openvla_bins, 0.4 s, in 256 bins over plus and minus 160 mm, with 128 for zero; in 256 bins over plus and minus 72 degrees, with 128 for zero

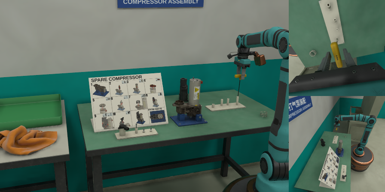R 614 -124 1917, 0 94 34, -27 -32 91, 39. Camera 1444, 0 -95 -32

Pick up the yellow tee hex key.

128 128 128 128 128 128 1
